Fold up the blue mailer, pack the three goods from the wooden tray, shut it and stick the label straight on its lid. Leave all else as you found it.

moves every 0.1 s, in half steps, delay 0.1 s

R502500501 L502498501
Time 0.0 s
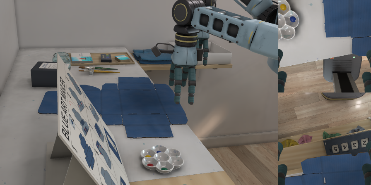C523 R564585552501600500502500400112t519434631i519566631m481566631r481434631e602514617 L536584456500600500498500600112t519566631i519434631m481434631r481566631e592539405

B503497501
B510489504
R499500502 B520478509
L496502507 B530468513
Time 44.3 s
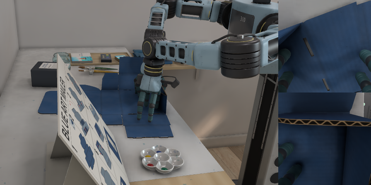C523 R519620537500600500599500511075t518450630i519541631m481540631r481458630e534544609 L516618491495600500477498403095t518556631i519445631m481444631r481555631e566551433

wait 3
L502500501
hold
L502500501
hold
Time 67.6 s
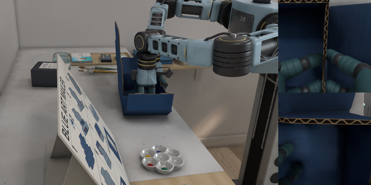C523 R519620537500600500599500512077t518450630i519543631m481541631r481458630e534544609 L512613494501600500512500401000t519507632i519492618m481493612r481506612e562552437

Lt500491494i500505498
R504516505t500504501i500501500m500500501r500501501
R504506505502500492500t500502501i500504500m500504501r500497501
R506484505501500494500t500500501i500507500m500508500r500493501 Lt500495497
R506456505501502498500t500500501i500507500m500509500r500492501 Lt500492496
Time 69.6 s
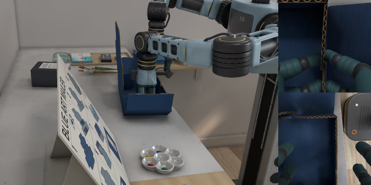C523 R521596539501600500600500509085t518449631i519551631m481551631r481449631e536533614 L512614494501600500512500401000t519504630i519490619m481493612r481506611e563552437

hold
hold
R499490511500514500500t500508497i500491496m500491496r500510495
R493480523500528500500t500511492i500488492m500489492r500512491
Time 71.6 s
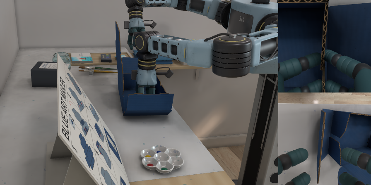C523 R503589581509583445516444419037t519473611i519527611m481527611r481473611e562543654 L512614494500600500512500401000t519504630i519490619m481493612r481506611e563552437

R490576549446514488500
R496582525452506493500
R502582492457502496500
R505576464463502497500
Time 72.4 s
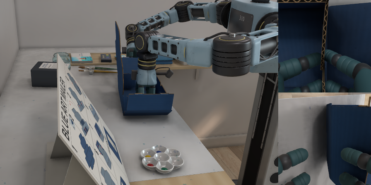C523 R503609574510553416507415448037t519473611i519527611m481527611r481473611e562554654 L512614494500600499512499401000t519504630i519490619m481493612r481506611e563551437

R512478412502500501500
R513470414504500500500
R513472419511502501500
R512478425519502503500
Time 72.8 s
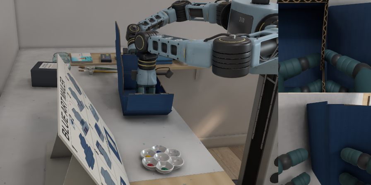C523 R505606562510554417506416446037t519473611i519527611m481527611r481473611e559553652 L512614494501600499512499401000t519504630i519490619m481493612r481506611e563552437

R510488433529500504500
R510496442537500506500i500501501
R508504454542500506500
R506510467545500505500
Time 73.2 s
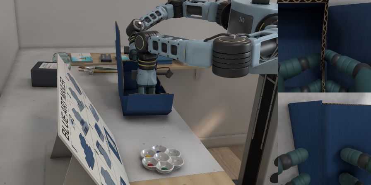C523 R506604550509571430508429430037t519473611i519526611m481527611r481473611e551546644 L512614494501600499512499401000t519504630i519490619m481493612r481506611e563552437

R504516479546500506500
R504518488548500507500m500501500
R503522495544500507500
R502526496540500505500i500502501
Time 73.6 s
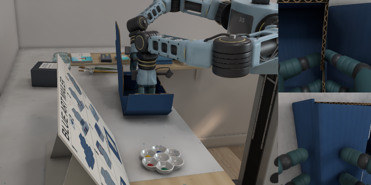C523 R506607548506585448510448415037t519473611i519526611m481527611r481473611e546540638 L512614494500600499512499401000t519504630i519490619m481493612r481506611e563552437

R502530496538500504500
R501532498537500506500
R500534500537500506500
R502534501536500505500i500501501m500501501
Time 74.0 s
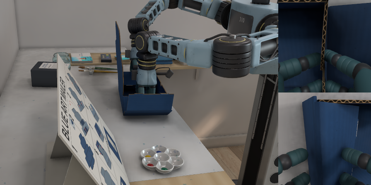C523 R506613548504595470512470405038t519473611i519527611m481526611r481473611e541533626 L512614494501600500512499401000t519503630i519490619m481493612r481506611e563552437

R502536505536502505500e479480433
R500536509536502505500
R501532512534500504500
R500528509529500504500
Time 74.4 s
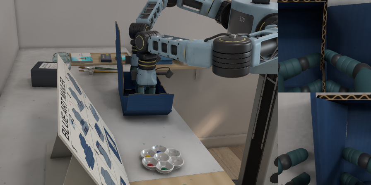C523 R506619549501600491512491401038t519473611i519528612m481527611r481473611e537530616 L512614494501600500512500401000t519503630i519490619m481493612r481506611e563552437

R501518507521500504500i500499500
Ri500499499
hold
Ri500499499
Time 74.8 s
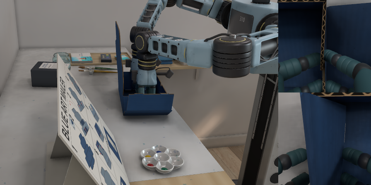C523 R506621550499600500512500401038t519473611i519528612m481527611r481473611e537530611 L512614494501600500512500401000t519503630i519490619m481493612r481506611e563552437

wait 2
Rt500503498r500503498
hold
Rt500503498
R502502505t500505500r500503499
R501504507t500505500r500504499
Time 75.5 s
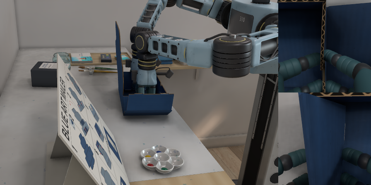C523 R506621550499600500512500401035t519476609i519527611m481527611r481476610e537530611 L512614494501600500512500401000t519503629i519490619m481493612r481506611e563552437

Rt500505500r500505499
R503506508t500505500r500505500
R502506510t500505500r500505500
R502506510t500505500r500505500
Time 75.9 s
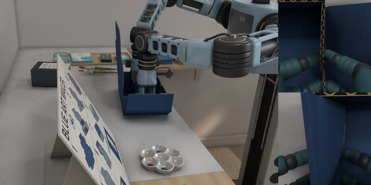C523 R506621551499600500512500401028t519483609i519527611m481527611r481481609e537530612 L512614494501600500512500401000t519503629i519490619m481493612r481506611e563552437

R501506507t500501500r500505500
R502504505t500499500r500505500
Rr500505500
Rr500505500
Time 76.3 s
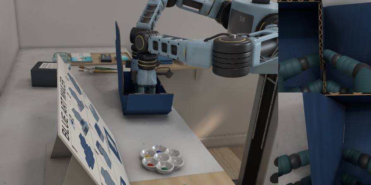C523 R506622552499600500512500401025t519485609i519527611m481527611r481486609e537530612 L512614494501600500512500401000t519503629i519490619m481493612r481506611e563552437

Rt500503498i500494498m500494498r500504497
Rt500510493i500483491m500483491r500512489
R501502503t500514488i500475482m500474482r500519481
Rt500513489i500475480m500475480r500520480
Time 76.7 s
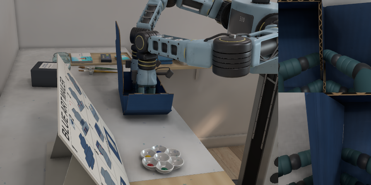C523 R506622552499600500511500401016t519490606i519522609m481522610r481490606e537530612 L512614494501600500512500401000t519503629i519490619m481493612r481506611e563552437

Rt500509493i500481485m500480485r500516487
Rt500505496i500485489m500485489r500511494
hold
Rm500485488
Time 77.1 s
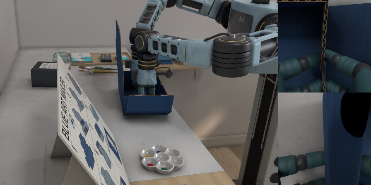C523 R506623553500600500511500401004t519495604i519515608m481516608r481496602e537530612 L512614494501600500512500401000t519503629i519490619m481493612r481506611e563552437

Ri500485487
R503502499504498500500r500511494
R502508501511498501500m500485487
R503514504518500500500r500510495
R503518504521500502500
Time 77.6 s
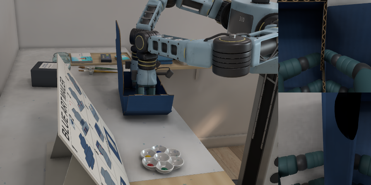C523 R506623553499600503511504401003t519495604i519515607m481515608r481496602e536530611 L512614494501600500512500401000t519503629i519490619m481493612r481506611e563552437

R502520505520500501500
R503520504
R503524504t500505495r500511490
R502526505509498500500
